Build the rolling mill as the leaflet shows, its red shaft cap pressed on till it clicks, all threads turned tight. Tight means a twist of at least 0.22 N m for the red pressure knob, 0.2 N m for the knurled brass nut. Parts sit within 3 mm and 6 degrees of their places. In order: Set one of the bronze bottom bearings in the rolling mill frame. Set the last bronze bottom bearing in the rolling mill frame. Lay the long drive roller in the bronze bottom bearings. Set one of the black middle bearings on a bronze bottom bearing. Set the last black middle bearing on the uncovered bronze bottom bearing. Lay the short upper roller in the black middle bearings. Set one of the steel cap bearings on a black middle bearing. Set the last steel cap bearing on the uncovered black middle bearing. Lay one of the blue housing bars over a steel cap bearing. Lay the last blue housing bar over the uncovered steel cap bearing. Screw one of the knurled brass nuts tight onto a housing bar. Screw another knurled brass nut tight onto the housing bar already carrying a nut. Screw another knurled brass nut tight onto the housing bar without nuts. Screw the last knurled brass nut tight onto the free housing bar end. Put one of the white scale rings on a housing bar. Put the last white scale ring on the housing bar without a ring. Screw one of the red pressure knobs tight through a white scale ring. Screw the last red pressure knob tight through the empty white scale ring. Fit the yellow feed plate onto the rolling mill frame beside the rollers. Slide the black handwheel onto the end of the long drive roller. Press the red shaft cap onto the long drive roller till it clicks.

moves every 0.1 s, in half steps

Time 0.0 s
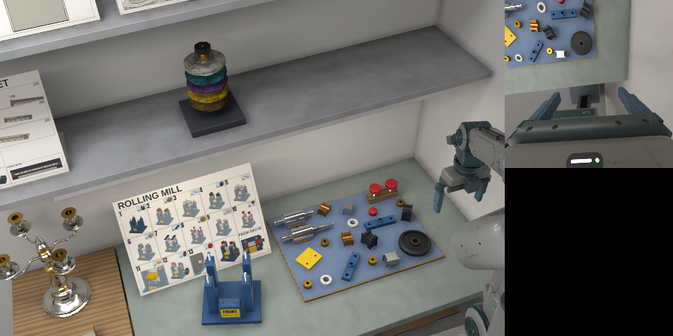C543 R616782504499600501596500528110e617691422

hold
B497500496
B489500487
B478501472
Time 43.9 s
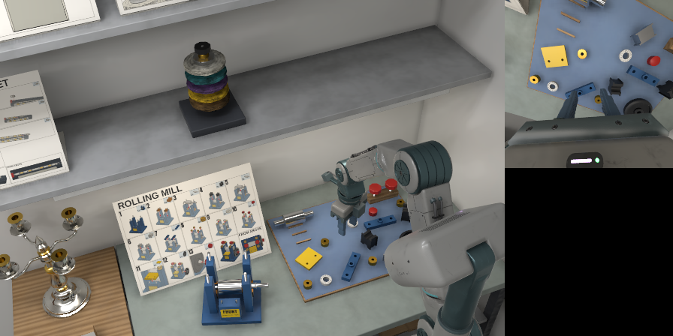C543 R549824524499600500570501571042e576708464

R594550541500524500500
R575542533500518500500
R545536519502512498500
R521528508
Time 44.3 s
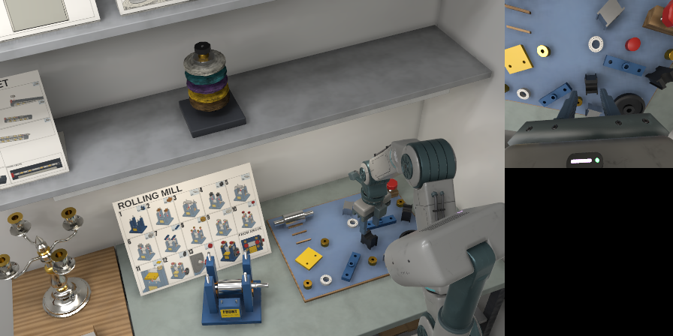C543 R568835532499600500581501559042e581713472

R506518501
R502510500500500500500
hold
hold
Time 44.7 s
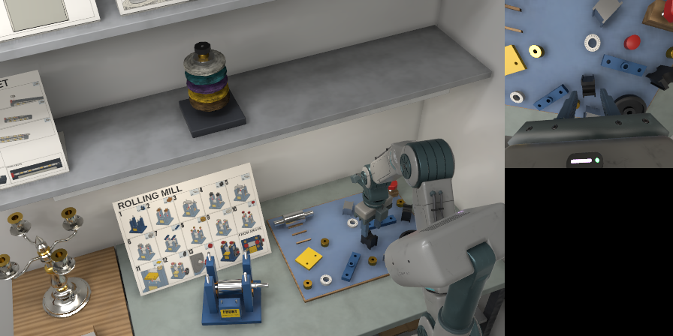C543 R569838532500600500581500558042e581715473

R498500500
hold
hold
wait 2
R500508502
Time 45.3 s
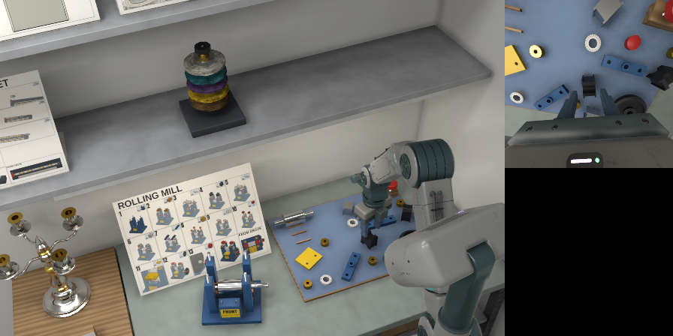C543 R568838532500600500581500558042e580715473

R500518502
R500532502500500502500
R500540500
R500536500
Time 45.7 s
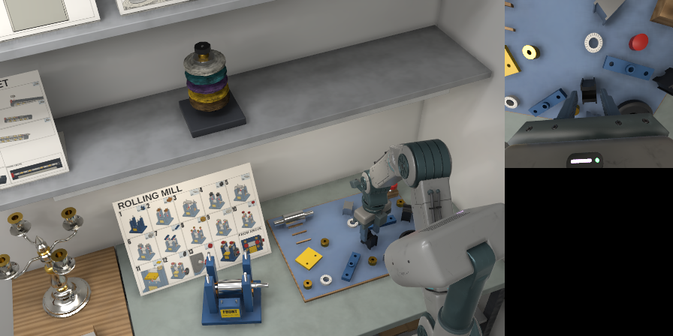C543 R568843533499600500581501558042e580718477

R500524500
R500512500
hold
hold
R500500500
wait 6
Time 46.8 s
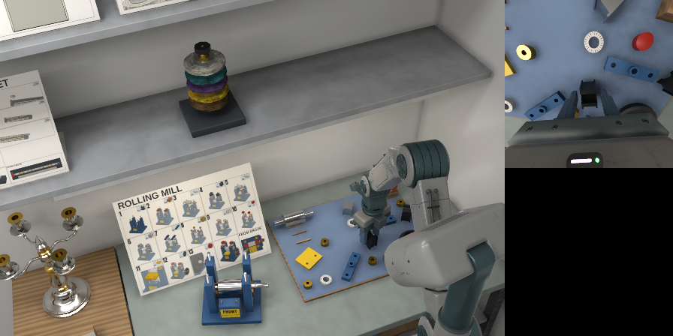C543 R568847533499600500581501558042e580720479

R500500500500500500460
R500500500500500500460
R500502500500500500472
hold
R500492500
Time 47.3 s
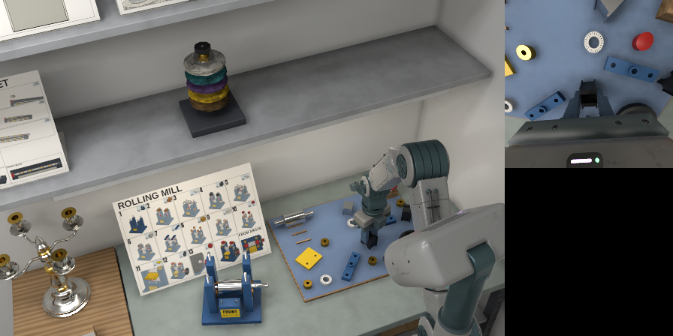C543 R568847533499600500581501558028e580720479

R500476500
R493448496500502500500
R478422487500506500500
R455414472500510500500
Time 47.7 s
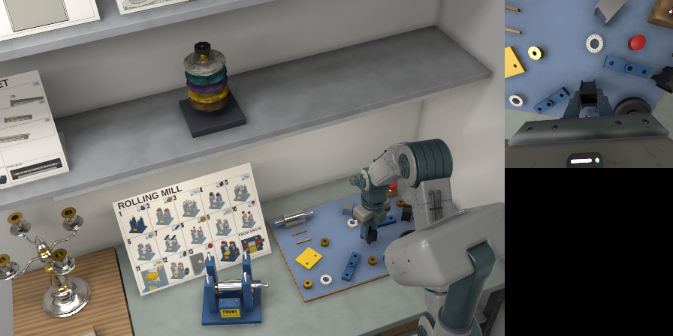C543 R567838532499600500582501557028e580715473

R426426454500516500500
R404446442500522500500
R391458435500526500500
R387462432498526500500
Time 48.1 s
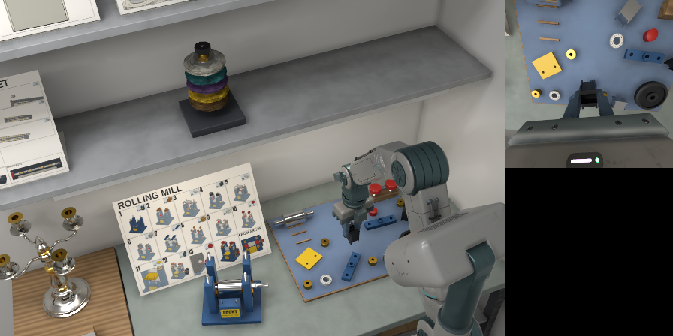C543 R552827523499600501588501547028e572707461

R386464430498526500500
R385464432500526500500
R385464432500526500500
R385462432500528500500
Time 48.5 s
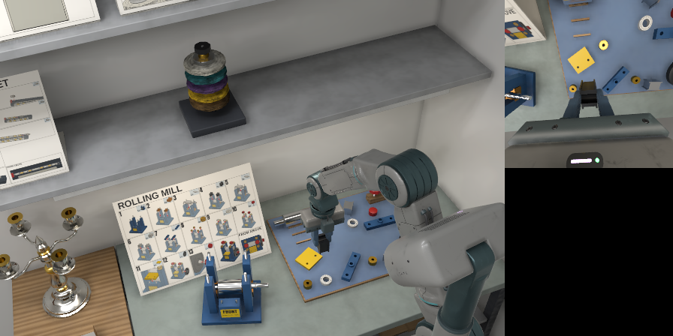C543 R529820509499600500596500530028e563704451

R386464430500528500500
R386464430500526500500
R387462432500526500500
R387468443500524500500
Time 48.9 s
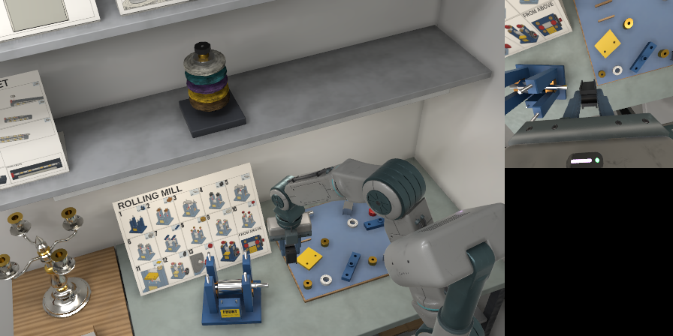C543 R506813495500600500599500511028e555703443

R389476455500518502500
R393486472500510502500
R400492488
R423500497500502500500
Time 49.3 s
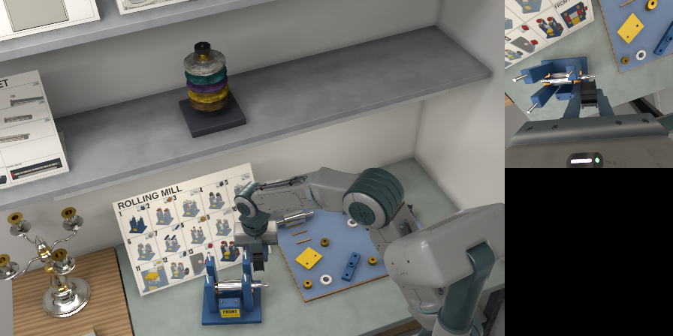C543 R484808486500600500600500500028e545708442

R451506500
R480508500
R494504501
R498502500
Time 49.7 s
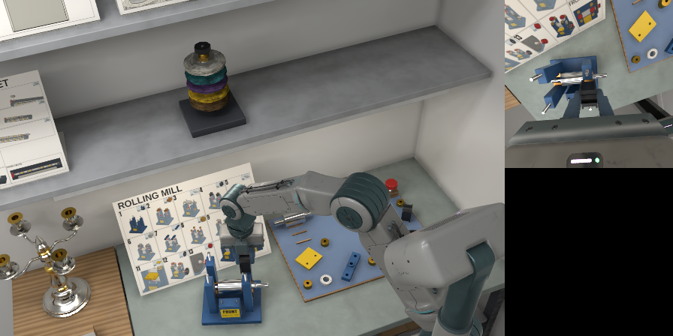C543 R475810486500600500600500500028e540711443

R498500500
hold
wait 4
R502502500
R502506498
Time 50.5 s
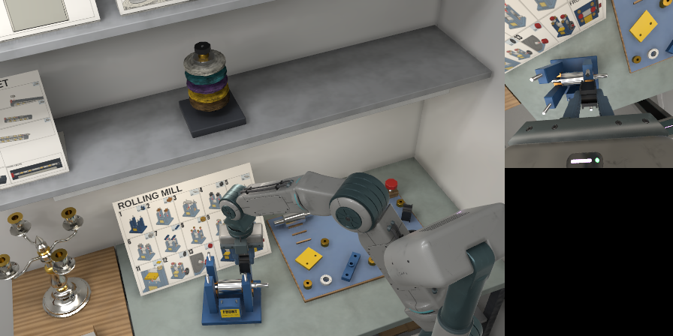C543 R474810486500600500600500500028e540711444

R502508498
R500506500
R500506500
R500508500
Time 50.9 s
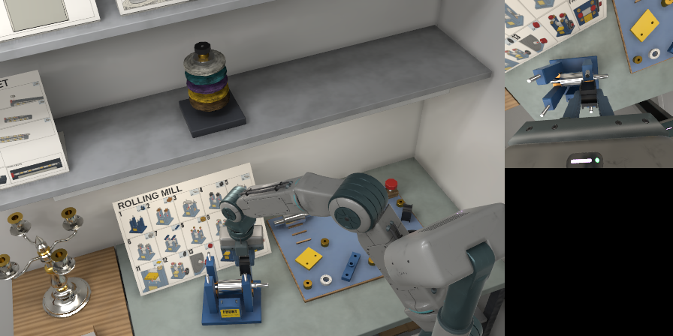C543 R474812486500600500600500500028e539712444

R502508498
R500506498
hold
hold
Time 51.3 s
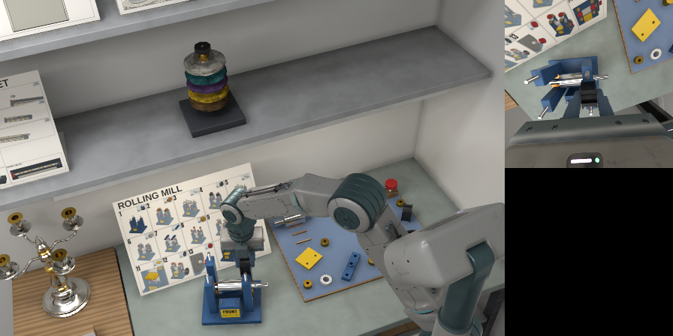C543 R475813486500600500600500500028e539712444

R500510500
R500522500
R500538500
R500546500
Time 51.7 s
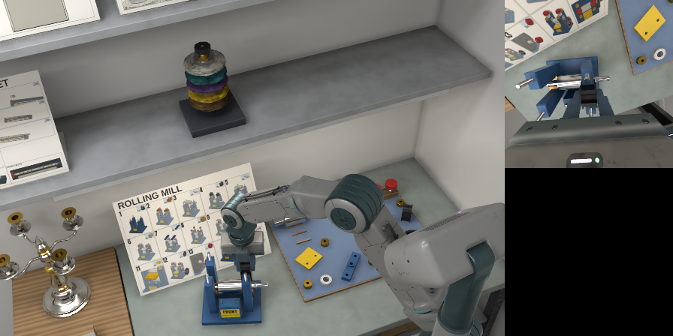C543 R475819486500600500600500500028e538714445

R500554500
R500554500
R500544500
R500532500
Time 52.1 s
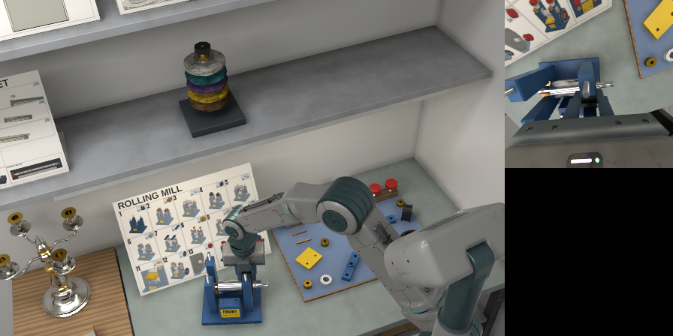C543 R475829486500600500600500500028e534718448

R500518498
R500510498
R500504500
hold
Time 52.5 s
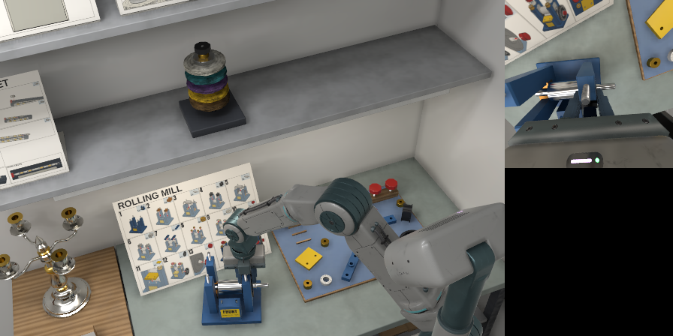C543 R475832486500600500600500500028e533719448

hold
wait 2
R498500500500500500510
R498500500500500500507
R500500498
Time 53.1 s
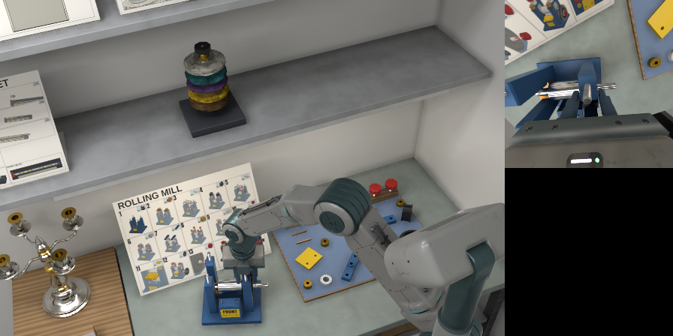C543 R474832486500600500600500500035e533719448

hold
R502496500
R500484500
R500466500
